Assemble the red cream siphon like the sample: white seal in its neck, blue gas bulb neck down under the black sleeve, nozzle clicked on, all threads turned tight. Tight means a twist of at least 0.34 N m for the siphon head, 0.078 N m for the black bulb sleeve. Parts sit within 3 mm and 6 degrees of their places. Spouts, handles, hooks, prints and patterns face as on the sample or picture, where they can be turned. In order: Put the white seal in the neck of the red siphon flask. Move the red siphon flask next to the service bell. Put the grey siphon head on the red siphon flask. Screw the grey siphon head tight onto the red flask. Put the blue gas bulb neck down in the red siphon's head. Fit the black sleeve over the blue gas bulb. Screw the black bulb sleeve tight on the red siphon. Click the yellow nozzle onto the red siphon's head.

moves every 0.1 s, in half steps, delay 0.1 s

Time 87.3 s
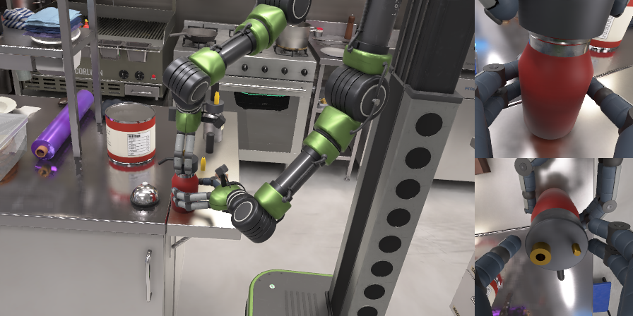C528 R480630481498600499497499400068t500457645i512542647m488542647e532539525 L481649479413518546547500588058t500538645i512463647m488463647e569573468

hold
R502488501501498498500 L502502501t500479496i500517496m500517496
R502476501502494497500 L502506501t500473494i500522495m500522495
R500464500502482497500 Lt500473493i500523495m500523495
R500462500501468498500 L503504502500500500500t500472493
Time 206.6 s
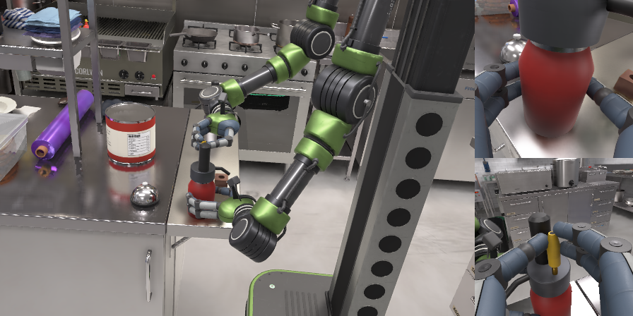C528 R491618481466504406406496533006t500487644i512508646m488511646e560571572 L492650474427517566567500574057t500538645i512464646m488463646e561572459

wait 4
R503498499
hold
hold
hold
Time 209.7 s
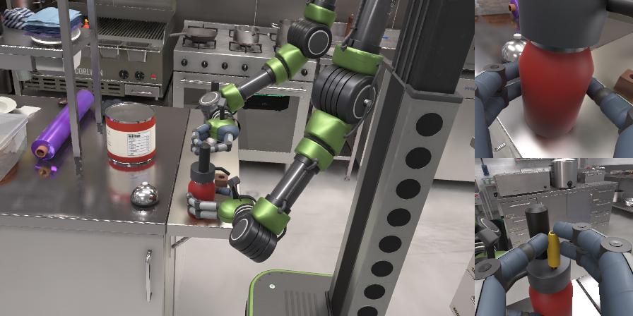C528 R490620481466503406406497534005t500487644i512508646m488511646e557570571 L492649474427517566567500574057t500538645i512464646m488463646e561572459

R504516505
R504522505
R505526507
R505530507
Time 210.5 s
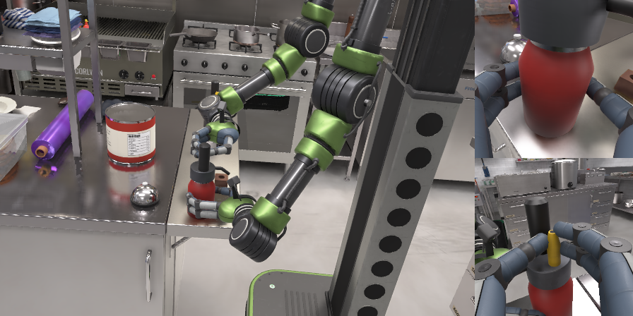C528 R490623481466501406406497534005t500487644i512508646m488511646e555570569 L492649474427517566567500574057t500538645i512463646m488463646e560571459

hold
hold
R504518505
R504510505
R503504502
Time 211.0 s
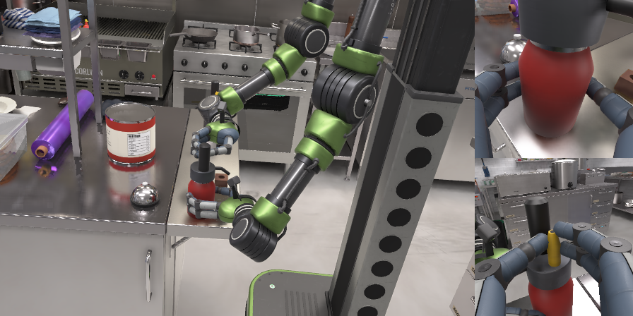C528 R490623481466501406406497534005t500487644i512508646m488511646e555570569 L492649474427517566567501574057t500538645i512463646m488463646e560572459

R502500501
R502496501
R502496501
R502496501
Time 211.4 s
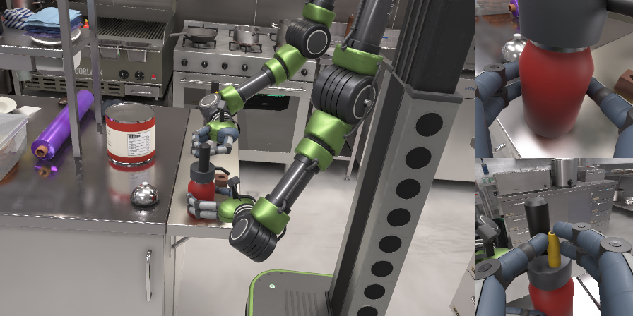C528 R490622481466503406406497534005t500487644i512508646m488511646e556570570 L492650474427517566567500574057t500538645i512464646m488463646e561572459

Rt500526485i500480489m500477489
Rt500521490i500484492m500482492
Rt500523488i500483491m500480491
Rt500525486i500480490m500478489
Rt500528483i500478488m500475487
L502498501500500500500
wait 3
Rt500518491i500486493m500485493 Lt500484498i500514498m500514498
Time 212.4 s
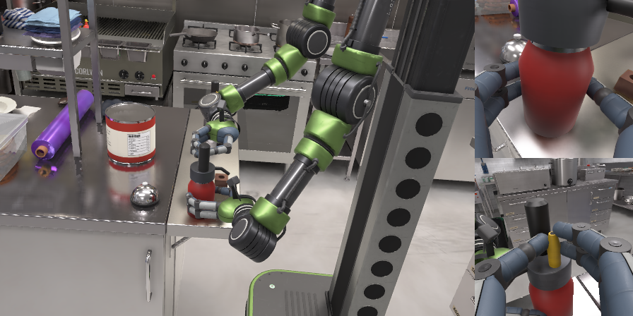C528 R490622481466504406406497534005t500487643i512508646m488511646e557570570 L492649474427517566567500574057t500538645i512464646m488463646e561572459

Rt500503499i500497499m500497499 Lt500497500i500502500m500502500
R502500501t500499500i500501500m500501500 Lt500501500i500499500m500499500
R502500501t500498500i500502500m500502500 Lt500502500i500497500m500497500
Rt500497500i500503500m500503500 Lt500503500i500497500m500497500
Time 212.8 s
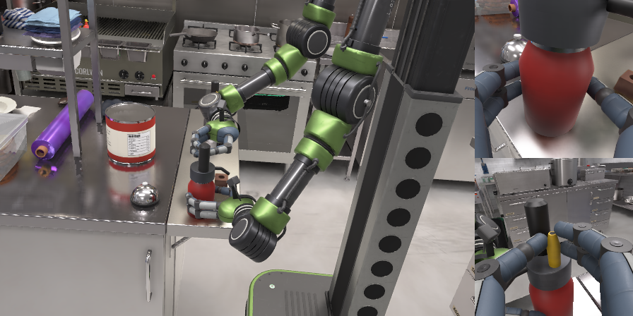C528 R490622481466504406406497534009t500485644i512509646m488513646e557570570 L492649474427517566567500574061t500540645i512462647m488462647e561572459

Rt500495500i500507500m500506500 Lt500505500i500494500m500494500
Rt500493501i500509500 Lt500512500i500488500m500488500
Rt500496501 Lt500510500
Rt500499501m500502500
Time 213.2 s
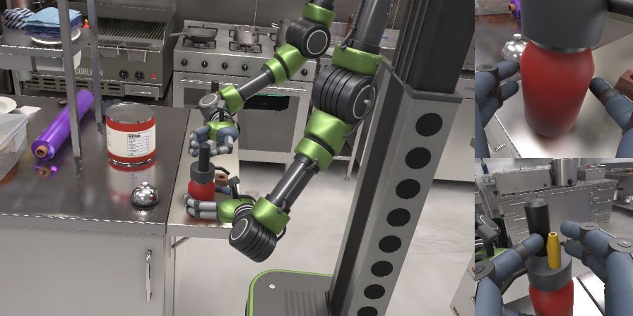C528 R490622480466504406406497534021t500479644i512516646m488518646e556570570 L492649474427517566567500574078t500548646i512453647m488453647e561572459

Ri500502501
hold
hold
R504498505
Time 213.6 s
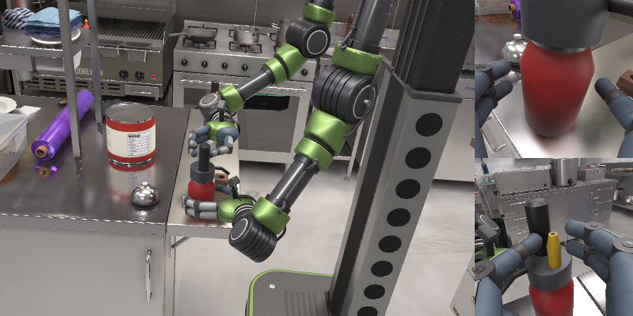C528 R490622480466504406406497534023t500479645i512520647m488520646e556570570 L492649474427517566567500574086t500552645i512449647m488449647e561572459

R506498510
R509498521t500499500 L505498498500498500500
R513496535 L516496493500494500500
R518494546 L528490486500486500500
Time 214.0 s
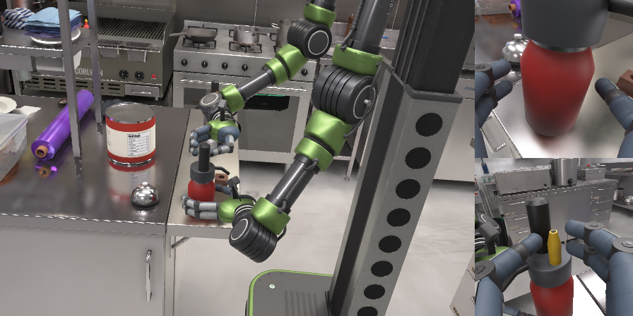C528 R491622482466504406406497534023t500479645i512520647m488520646e558571571 L492649473427517566567500574086t500552645i512449647m488449647e561572459

R523492558 L545484477500480500500
R526490565 L556478474500476500500
R527490567 L563474473500474500500
R524488564 L564474476500474500500
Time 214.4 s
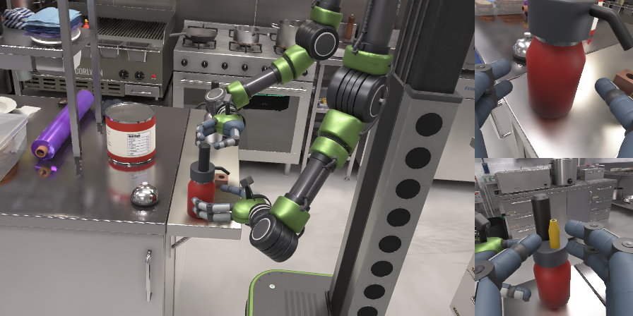C528 R494621491466504406406497534024t500479645i512520647m488520646e564572575 L499647469420518558559500581086t500552645i512449647m488449647e570573465

R521488557 L561476481500476500500
R518490546 L551480487499480502500
R515492536 L538486494499484502500
R510494524 L524492497499488502500
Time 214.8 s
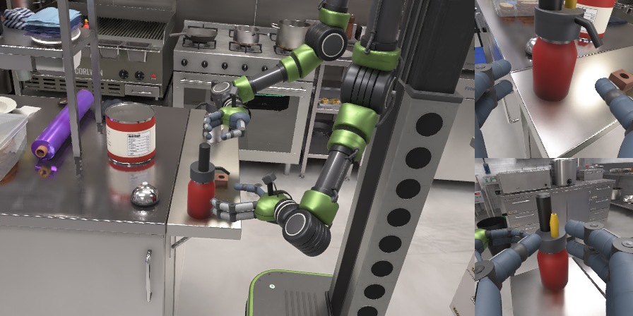C528 R497619501466504406406497534024t500478645i512520647m488520646e571573579 L508643466413518546547500588086t500552645i512449647m488449647e578573477

R508496514 L514496499500494500500
hold
hold
hold
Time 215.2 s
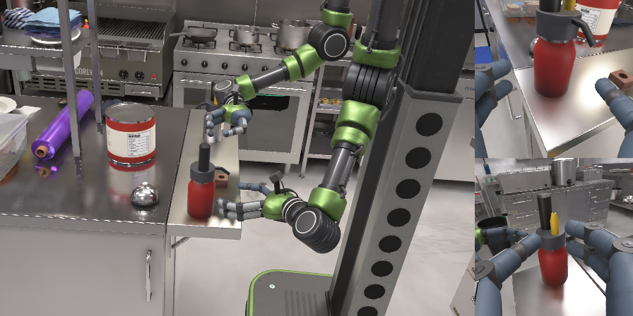C528 R499619503466504406406497534024t500478645i512520647m488520646e574573580 L511643465412518543544500590086t500552645i512449647m488449647e579573481

hold
hold
hold
hold
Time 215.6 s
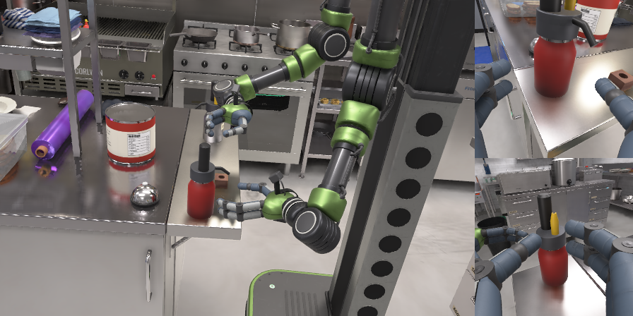C528 R499619503466504406406497534024t500478645i512520647m488520646e574573580 L511643465412518543544500590086t500552645i512449647m488449647e579573481

hold
hold
hold
hold
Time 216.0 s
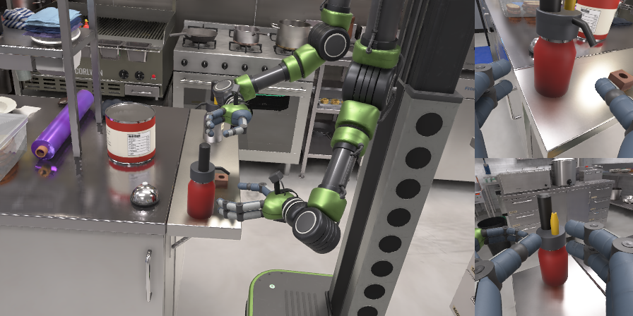C528 R499619503466504406406497534024t500478645i512520647m488520646e574573580 L511643465412518543544500590086t500552645i512449647m488449647e579573481

done
